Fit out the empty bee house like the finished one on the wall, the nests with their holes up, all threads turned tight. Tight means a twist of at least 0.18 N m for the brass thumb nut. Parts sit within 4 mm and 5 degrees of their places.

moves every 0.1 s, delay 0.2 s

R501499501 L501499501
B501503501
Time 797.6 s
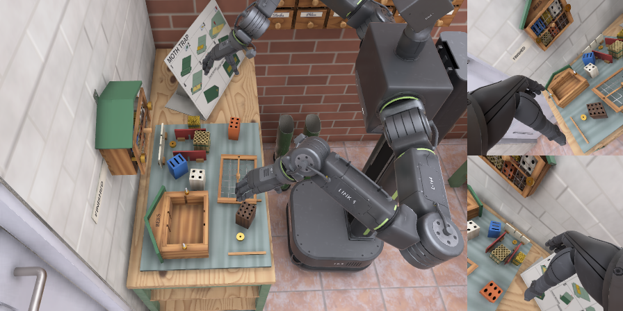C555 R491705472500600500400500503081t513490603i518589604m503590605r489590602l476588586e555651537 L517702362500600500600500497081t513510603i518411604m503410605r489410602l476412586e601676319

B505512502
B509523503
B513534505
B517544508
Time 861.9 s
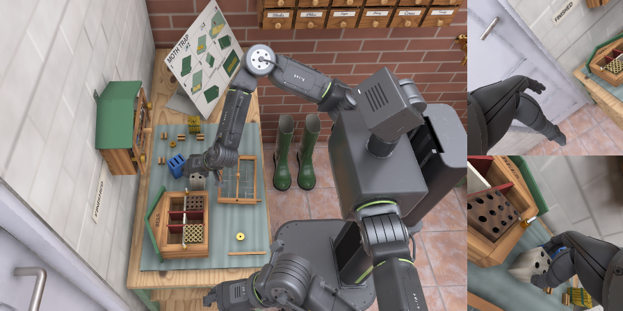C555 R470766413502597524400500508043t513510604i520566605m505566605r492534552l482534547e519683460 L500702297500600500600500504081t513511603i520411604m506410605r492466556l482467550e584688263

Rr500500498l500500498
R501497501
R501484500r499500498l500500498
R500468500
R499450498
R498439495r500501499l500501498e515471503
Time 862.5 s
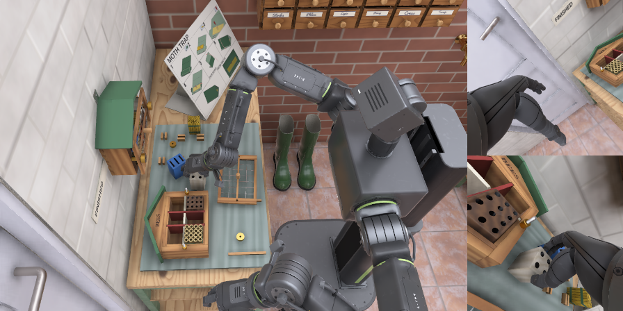C555 R470764413502597524400500508043t513510604i520566605m505566605r492534549l482534545e520681461 L500702297500600500600500504081t513511603i520411604m506410605r492466556l482467550e584688263

R496437491500497500500
R495442488500494500500
R496457489500488500500
R496471491500482500500r500501499
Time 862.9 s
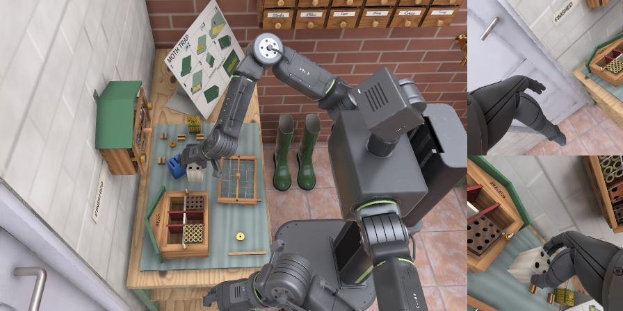C555 R469745410501597524400500507043t513510604i520566605m505566605r492534548l482535543e525672461 L500702297500600500600500504081t513511603i520411604m506410605r492466556l482467550e584688263

R497482493500477500500
R497486494500475500500e505500514
R498488493499475500500e504501513
R498489492499475500500
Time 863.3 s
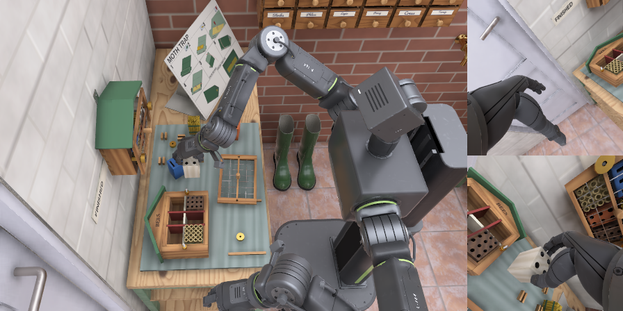C555 R467736407498597524400500490043t513510604i520566605m505566605r492535547l482535543e527671464 L500702297500600500600500504081t513511603i520411604m506410605r492466556l482467550e584688263

R497491491499475500500
R496492490500475500500
R495493490500476501500
R495494490500476501500
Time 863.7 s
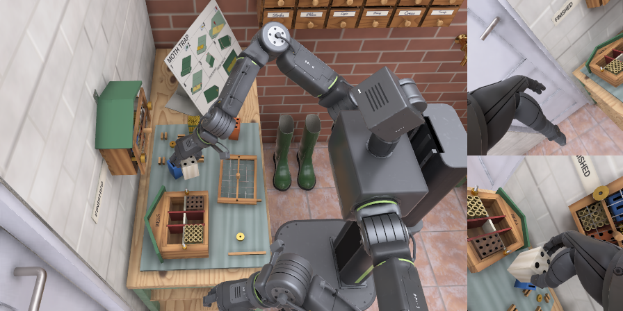C555 R466732404491597523407500462043t513510604i520566605m505566605r492535547l482535543e528672468 L500702297500600500600500504081t513511603i520411604m506410605r492466556l482467550e584688263

R496496489499475500500
R495497489499475500500
R495498489499475500500e494513502
R495499489499475500500
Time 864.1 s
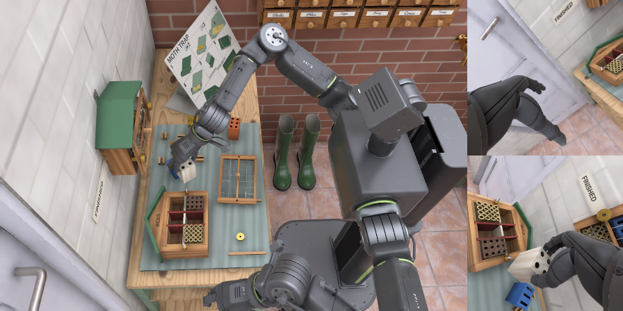C555 R464730400484597519424500435043t513510604i520566605m505566605r492535547l482535543e526676471 L500702297500600500600500504081t513511603i520411604m506410605r492466556l482467550e584688263

R495501489500475500500
R495501489500475501500
R495502489500475501500
R495503489499475500500
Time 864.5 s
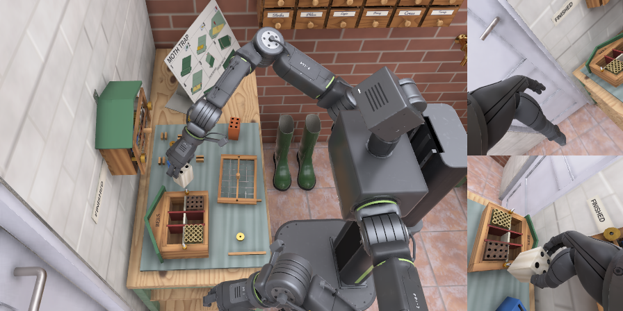C555 R461730396480597514445501416043t513510604i520566605m505566605r492535547l482535543e524681471 L500702297500600500600500504081t513511603i520411604m506410605r492466556l482467550e584688263

R495504489499475500500
R496506490499475500500
R496507491500474501500
R496509491500475501500
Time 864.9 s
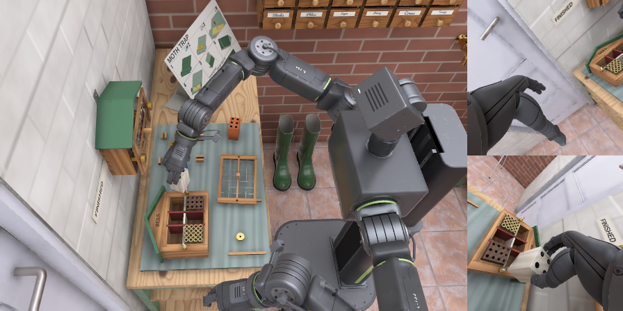C555 R459731392478597508468500405043t513510604i520566605m505566605r492535547l482535543e521687469 L500702297500600500600500504081t513511603i520411604m506410605r492466556l482467550e584688263

R494518488500479500500e489521480
R494528486500484500500t500519497i500490499r500501500
R494535488
R497535492
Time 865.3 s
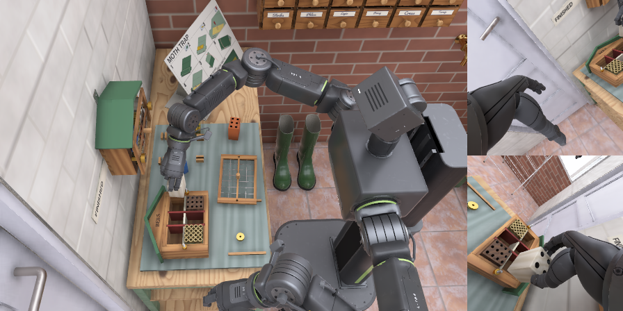C555 R457736387476597501498500400043t513510604i520566605m505566605r492535547l482535543e516696463 L500702297500600500600500504081t513511603i520411604m506410605r492466556l482467550e584688263

R499525497
R501513500
hold
hold
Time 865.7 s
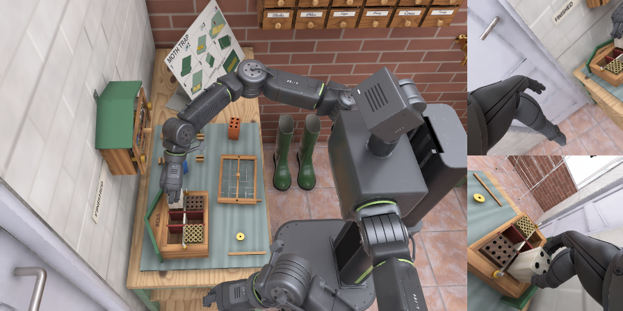C555 R456746384476597500503500400043t512510604i520566606m505566605r492536547l482535543e515702461 L500702297500600500600500504081t513511603i520411604m506410605r492466556l482467550e584688263

hold
R500500501499500500500
R500500501498501500500
R500501501
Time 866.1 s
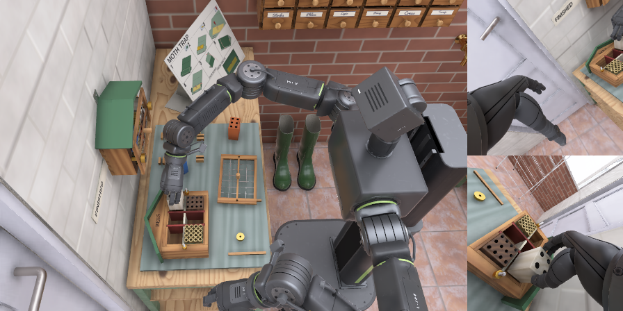C555 R456747384476597499503500400043t512510604i521566606m505566605r492536547l482535543e515702461 L500702297500600500600500504081t513511603i520411604m506410605r492466556l482467550e584688263

R501503501
R501506501
R501509501
R501507501
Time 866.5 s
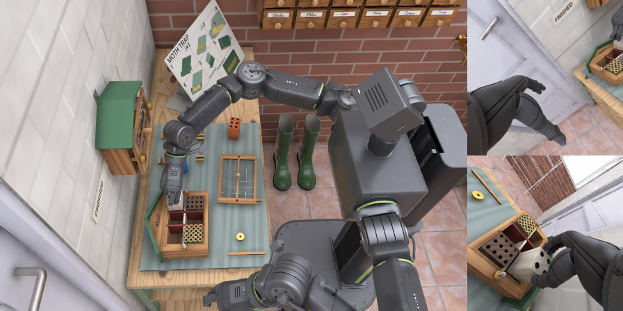C555 R455748384476597498502499400043t512510604i521566606m505566605r492536547l482535543e515703461 L500702297500600500600500504081t513511603i520411604m506410605r492466556l482467550e584688263

Rt502519497
hold
hold
hold
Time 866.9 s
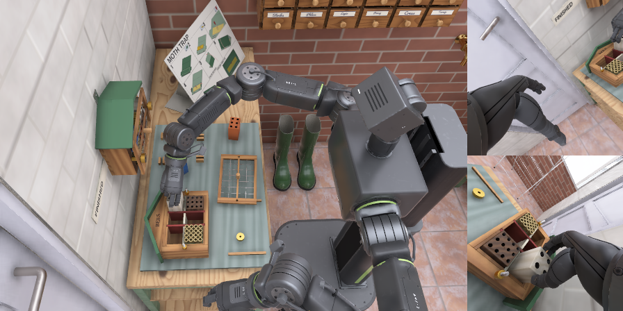C555 R455750384476597498502499400043t513510605i521566606m505566605r492536547l482535543e515704461 L500702297500600500600500504081t513511603i520411604m506410605r492466556l482467550e584688263

R502508501
R502517501
R502525501501500500500e498510496
R501527501e499512497
R502524501e498511496
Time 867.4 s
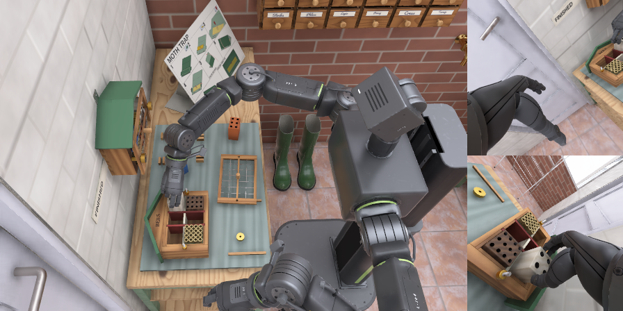C555 R456754384476597498502499400043t513510605i521566606m505566605r492536547l482535543e515706461 L500702297500600500600500504081t513511603i520411604m506410605r492466556l482467550e584688263

R501519501t501515498i499493499m499493499e499509497
R501512502t500505500i500498500m500497500
R501507502t500499500i500501500m500501500
Rt500499500i500501500
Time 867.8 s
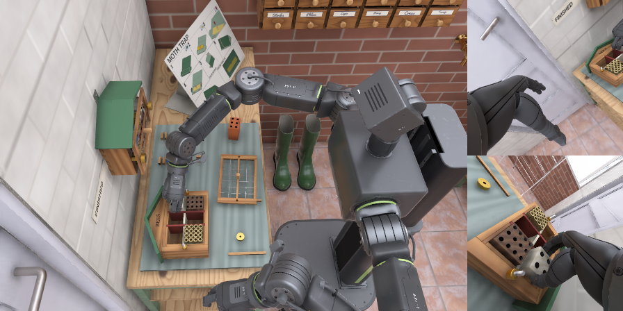C555 R456762384476597499502500400043t513510605i520566606m505566605r492536547l482535543e514709461 L500702297500600500600500504081t513511603i520411604m506410605r492466556l482467550e584688263

Rt500499500i500502500m500502500
R501501501t500498500i500503500m500502500
Rt500496500i500504500m500504500
Rt500497500i501505500
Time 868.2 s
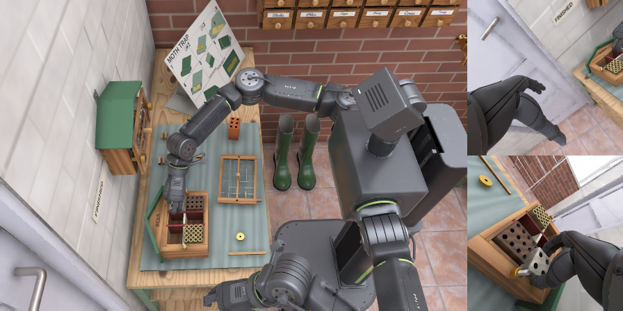C555 R456763385476597499502499400047t513508605i520567606m505568606r492536547l482535543e514709461 L500702297500600500600500504081t513511603i520411604m506410605r492466556l482467550e584688263

Rt500499500i501505500
R501494503t500501500i500503500r500500501l500500501
R501483507
R500475515500504500500t500498500i499503500m500504500r500499504l501498502
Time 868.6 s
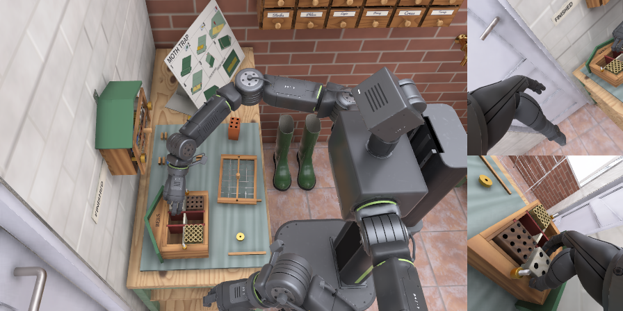C555 R456763384476597499502500400054t513505605i521572606m505571605r492536547l482535543e514709461 L500702297500600500600500504081t513511603i520411604m506410605r492466556l482467550e584688263

R499473526500512500500t500498500r500500503l500499503
R498478535500520500500t500495500i500505500m500506500r500498505l501498503
R497486540500528500500r500500503l500499505e514475530
R497492542500532500500t500495500i500504500m500504500r500500502e515474528
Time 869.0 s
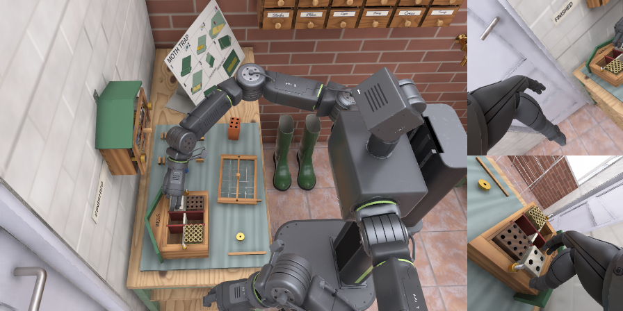C555 R455756390476597501495500400059t513504605i520575606m505575606r492535551l482534545e517704467 L500702297500600500600500504081t513511603i520411604m506410605r492466556l482467550e584688263

R497496543500534500500t500497500r500500502e515473524
R497498544500535500500e515475521
R496500544500535500500e514478517
R496502544500535500500r500499501e512482513
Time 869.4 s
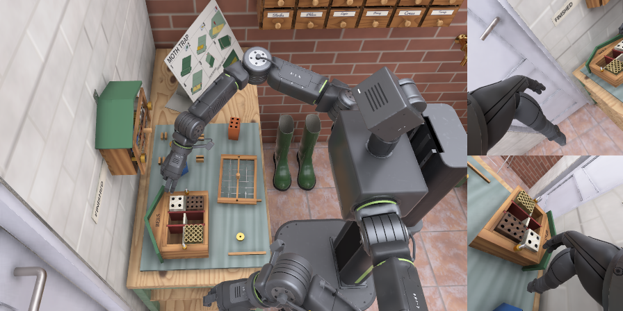C555 R454753404478597510460500408069t513498605i520580606m505579606r492535554l482532550e522695476 L500702297500600500600500504081t513511603i520411604m506410605r492466556l482467550e584688263

R496504544500533500500e511487512
R497508540500526500500
R498513533500516500500
R499513523
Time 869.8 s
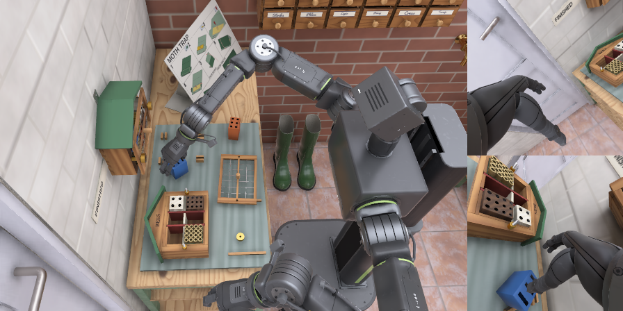C555 R452754419483597517428500430069t513498605i520580606m505580606r492534556l482533550e526691481 L500702297500600500600500504081t513511603i520411604m506410605r492466556l482467550e584688263

R500509513
hold
hold
hold
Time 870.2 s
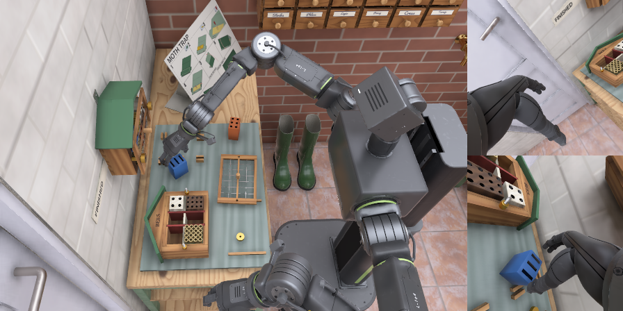C555 R452758426485597519422500438069t513498605i520580606m505580606r492534556l482533550e527692483 L500702297500600500600500504081t513511603i520411604m506410605r492466556l482467550e584688263

hold
hold
R501508501
R501515501t500502500i500499500m500498500
R501520501t500504500i500497500m500496500
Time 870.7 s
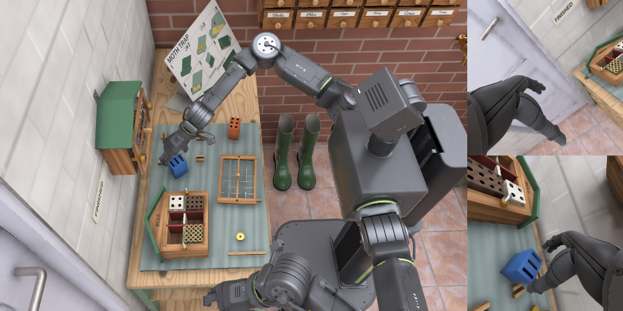C555 R452759426485597519422500438069t513498605i520580606m505580606r492534556l482533550e527692483 L500702297500600500600500504081t513511603i520411604m506410605r492466556l482467550e584688263

R501519500t500504500m500496500
R501514500t500504500i500497500m500495500
Rt500504500i500497500m500495500
R501503501t500504500i500497500m500495500
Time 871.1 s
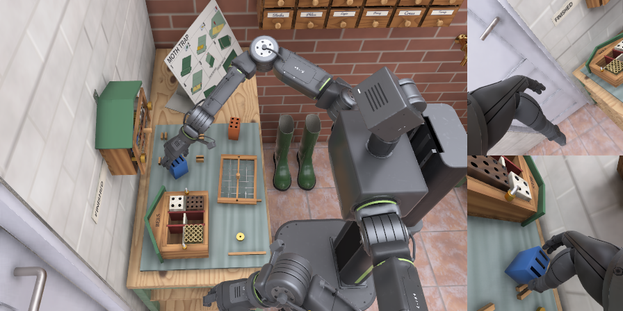C555 R452765426485597519422500438061t513503605i520577606m505575606r492534556l482533550e526696483 L500702297500600500600500504081t513511603i520411604m506410605r492466556l482467550e584688263

Rt500504500i500497500m500495500
R501500501t500499500i500497500m500500499
Ri500497500
Ri500497500
